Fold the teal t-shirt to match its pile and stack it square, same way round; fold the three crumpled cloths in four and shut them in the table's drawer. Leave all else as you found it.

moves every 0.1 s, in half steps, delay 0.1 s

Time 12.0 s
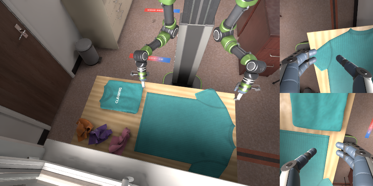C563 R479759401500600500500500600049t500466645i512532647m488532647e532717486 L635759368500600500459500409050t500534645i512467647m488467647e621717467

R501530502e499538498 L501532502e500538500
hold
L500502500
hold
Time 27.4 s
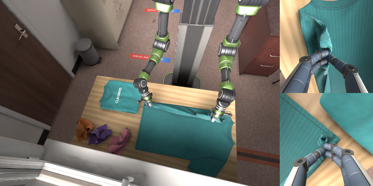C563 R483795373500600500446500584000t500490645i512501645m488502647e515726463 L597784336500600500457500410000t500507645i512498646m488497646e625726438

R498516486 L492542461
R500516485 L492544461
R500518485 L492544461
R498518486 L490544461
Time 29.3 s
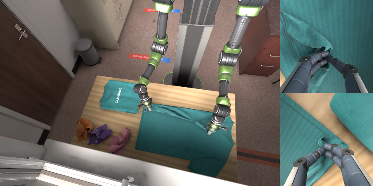C563 R482802367500600500446500584000t500490645i512502645m488502647e512725456 L593802320500600500457500410000t500507645i512497646m488497646e620722417

Rt500488501i500518501m500518500 Lt500515501i500483500m500483501
Rt500486502i500518502m500518501 Lt500517502i500481501m500482502
Rt500491502i500510502m500510501 Lt500509501i500490501m500490501
Rt500497500i500503500 Lm500497500
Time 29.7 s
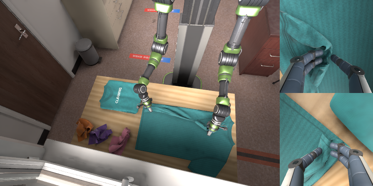C563 R482802367500600500446500584023t500479645i512519646m488519646e512725456 L593802320500600500457500410024t500521645i512481646m488480647e620722417

Rm500501500 Lt500499500
Rt500501500 Lt500499500i500501500
Rm500499500
Rm500500501
Rm500500501
Rm500501500
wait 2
R501484496 L503484495
R498466488 L504466486
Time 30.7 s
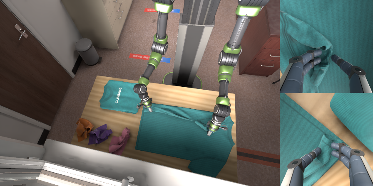C563 R482802367500600500446500584025t500478646i512520646m488520647e512725456 L593802320500600500457500410025t500522645i512480647m488479647e620722417

R494440473 L506442473
R488424462500504500500 L510426465499500498500
R479416450500510500500 L515416460
R471416446500516500500 L517416459
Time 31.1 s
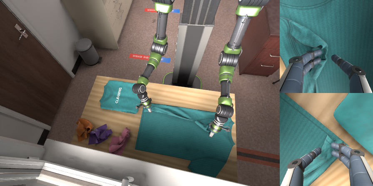C563 R481793362500600500447500585025t500478646i512520646m488521647e511725454 L594793316500600500457500410025t500522645i512480647m488479647e620721416

R466418443500518500500 L519418459
R464418442500520500500 L519420461
R464420442500518500500 L519418461
R464420442500518500500 L520420463
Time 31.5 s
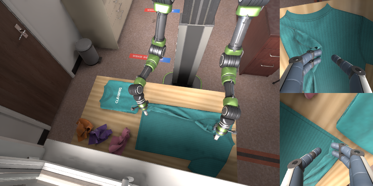C563 R476779353500600500456500590025t500478646i512520646m488521647e507723447 L597780309500600499457500410025t500522645i512480647m488479647e620719411

R464420442500518500500 L519418461
R464422444500518500500 L519422461
R469432453500516500500 L517432466
R476446463500512500500 L513448475
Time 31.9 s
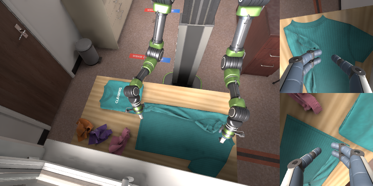C563 R469767343500600500465500594025t500478646i512520646m488521647e503720437 L600766302500600499457500410025t500522645i512480647m488479647e620717405

R485466479 L509468487
hold
hold
L501496502
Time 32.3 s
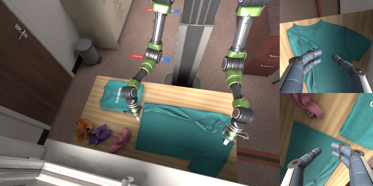C563 R467761339501600500469500595025t500478646i512520646m488521647e500717432 L602761299500600500457500410025t500522645i512480647m488479647e621715401

hold
hold
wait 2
L501500504
hold
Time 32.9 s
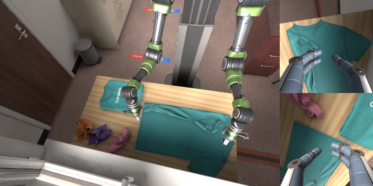C563 R467761339500600500469500595025t500478646i512520646m488521647e500717432 L601761299500600500457500410025t500522645i512480647m488479647e620715401

hold
L501498504
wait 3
B503500500
B511499500
